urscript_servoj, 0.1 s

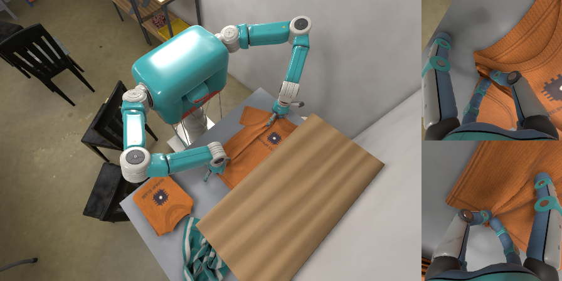R joints 100 53 -97 107 98 -69 71, 447 -171 12, 0 -1 -100, 100 0 0, 0, tips 0 -8 121, 77 0 121, 0 5 119, -76 0 122. L joints 89 68 -87 112 -86 74 62, 445 261 13, 1 0 -100, 100 2 1, 2, tips 0 6 123, 76 0 122, 0 -10 122, -76 0 122. Torso joints 323. Base. Camera 680 -334 949, -36 23 -90, 65 75 -7
servoj([1.7489, 0.9252, -1.7004, 1.8716, 1.7153, -1.2038, 1.2399]) # right
rq_move(255) # right
set_thumb([0.000, -0.008, 0.121]) # right
set_index([0.077, 0.000, 0.121]) # right
set_middle([0.000, 0.005, 0.119]) # right
set_ring([-0.076, 0.000, 0.122]) # right
servoj([1.5493, 1.1881, -1.5237, 1.9495, -1.5016, 1.2947, 1.0861]) # left
rq_move(250) # left
set_thumb([0.000, 0.006, 0.123]) # left
set_index([0.076, 0.000, 0.122]) # left
set_middle([0.000, -0.010, 0.122]) # left
set_ring([-0.076, 0.000, 0.122]) # left
set_torso([0.323])
set_base([0.000, 0.000, 0.0000])

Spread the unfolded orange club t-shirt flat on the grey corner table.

servoj([1.7535, 0.9294, -1.6991, 1.8780, 1.7183, -1.2100, 1.2430]) # right
set_thumb([0.000, 0.017, 0.102]) # right
set_index([0.076, 0.000, 0.121]) # right
set_middle([0.000, -0.025, 0.092]) # right
servoj([1.5523, 1.1933, -1.5224, 1.9568, -1.4971, 1.3009, 1.0892]) # left
rq_move(255) # left
set_thumb([0.000, -0.023, 0.099]) # left
set_middle([0.000, 0.027, 0.088]) # left
set_ring([-0.075, 0.000, 0.122]) # left
